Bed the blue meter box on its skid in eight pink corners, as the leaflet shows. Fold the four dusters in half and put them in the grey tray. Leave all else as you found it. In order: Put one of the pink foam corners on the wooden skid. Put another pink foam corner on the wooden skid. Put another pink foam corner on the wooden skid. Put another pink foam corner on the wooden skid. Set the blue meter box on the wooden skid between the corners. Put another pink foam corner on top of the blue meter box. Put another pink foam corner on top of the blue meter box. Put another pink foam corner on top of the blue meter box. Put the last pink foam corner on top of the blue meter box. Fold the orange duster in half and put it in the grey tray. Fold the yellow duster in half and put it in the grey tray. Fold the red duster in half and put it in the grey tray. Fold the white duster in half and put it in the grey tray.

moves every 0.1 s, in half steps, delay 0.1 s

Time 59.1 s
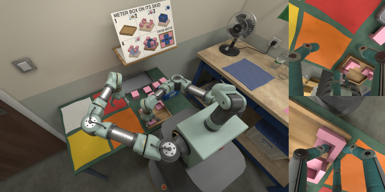C554 R506731364500600500413500451038t500471647i522513646m478513646e559674410 L459700386501600500501500600089t500553646i546474647m455474647e441648318

hold
Ri502501500
hold
Rm499500500
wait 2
R503488499
R503474499
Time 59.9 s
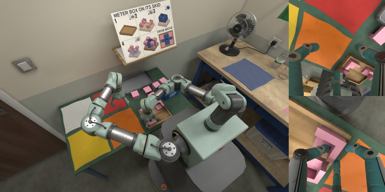C554 R506731364500600500413500451042t500471647i525514646m475514646e559674410 L459700386501600500501500600089t500553646i546474647m455474647e441648318

R503456499
R504444500e497462505
R505440507500496500500e499460506
R509444518501490498500e509468513
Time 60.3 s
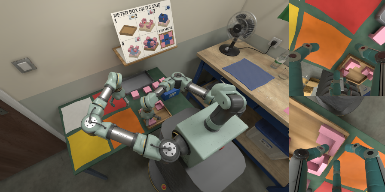C554 R506723364500600500413500451042t500471647i525514646m475514646e558667411 L459700386501600500501500600089t500553646i546474647m455474647e441648318

R512460535501480498500e514480516
R517476551500470496500
R519490561501466494500
R522496564501464494500
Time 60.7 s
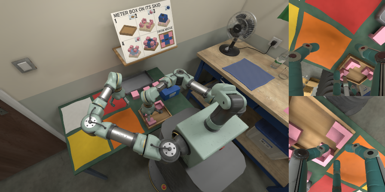C554 R508717372503600500422502438042t500471647i525514646m475514646e562664415 L459700386501600500501500600089t500553646i546474647m455474647e441648318

R520496563501464494500
R520496563501462494500
R520496563501462494500
R519496565501464494500e529518519
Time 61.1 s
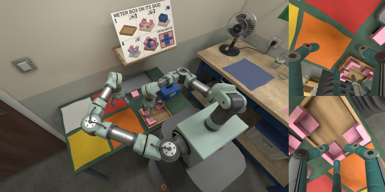C554 R512717384506600501439505421042t500471647i525514646m475514646e568666419 L459700386501600500501500600089t500553646i546474647m455474647e441648318

R520496563501464494500e528522516
R522496564501464494500e526520515
R522496564501464494500e526514515
R520496563501464494500
